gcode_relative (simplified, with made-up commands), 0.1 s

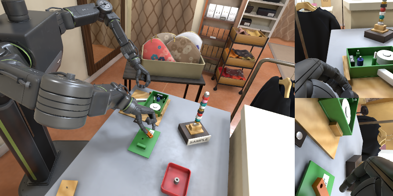R 519 -201 43, 35 -55 -76, 84 54 0, 13, tips 13 22 104, 13 57 105, 6 36 62, -8 34 55, -18 33 50. L 497 103 39, -11 -61 -78, -98 17 1, 18, tips 13 -24 104, 20 -56 105, 6 -54 105, -8 -36 47, -18 -35 43. Base. Camera 439 -676 585, 9 77 -63, 100 -6 8

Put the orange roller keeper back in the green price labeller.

T1 G91 G1 X-0.2 Y0.2 Z-6.6 A0.0 B0.0 C1.5 S12.8
T2 G91 G1 X0.0 Y0.0 Z0.0 A0.0 B0.0 C0.0 S3.2
